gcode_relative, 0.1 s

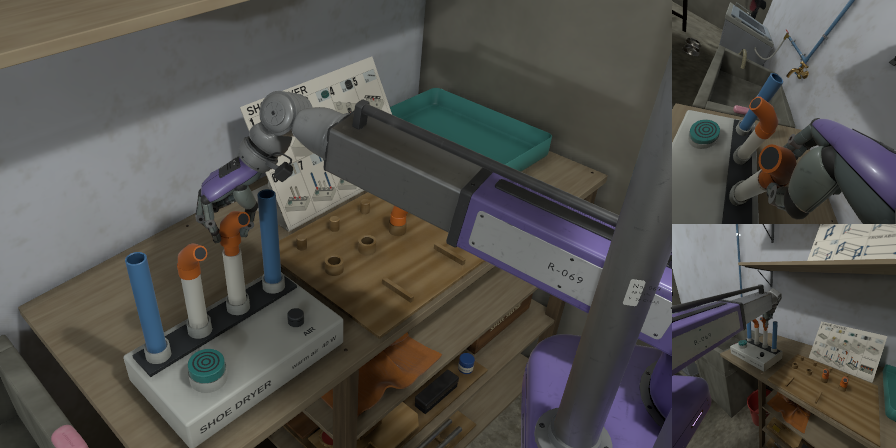R 233 721 252, -3 -1 -100, -38 92 0, 28, tips 14 23 122, 24 66 123, 6 66 123, -7 29 64, -17 31 56. Base. Camera -578 339 918, 78 19 -60, 23 -97 0

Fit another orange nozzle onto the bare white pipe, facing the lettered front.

G91 G1 X0.0 Y0.3 Z-2.0 A0.0 B0.0 C0.0 S13.6
